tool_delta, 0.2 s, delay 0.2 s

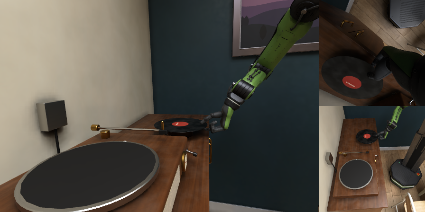R 193 220 747, -93 30 22, 29 95 -7, 5, tips 15 33 124, 16 61 126, 6 44 74, -10 40 66. Camera 1172, -1 16 99, 100 5 0

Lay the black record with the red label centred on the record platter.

R500500500500500500495t500508500i501490500m500500500r500500499
